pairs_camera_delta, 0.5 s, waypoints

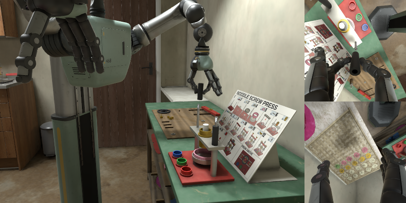R -155 -58 394, 1 97 22, 40 -21 89, 126, tips 0 -75 145, 23 74 147, 0 74 147, -23 74 147. L 204 -48 964, 0 97 22, -84 -12 53, 16, tips 0 18 145, 23 -84 143, 0 -16 146, -23 -78 145. Base. Camera 469, -1 -98 -22

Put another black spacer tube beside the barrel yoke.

R: position x=+0 y=+0 z=+0 | L: position x=-8 y=+11 z=+0 rotation rx=-1.8 ry=+1.0 rz=-4.2 grip=-16 thumb thumb_x=+0 thumb_y=-7 thumb_z=-2 index index_x=+0 index_y=-5 index_z=-3 middle middle_x=+0 middle_y=+10 middle_z=-4 ring ring_x=+0 ring_y=+0 ring_z=+0 | base forward=+0 left=+0 turn_left=-0.1
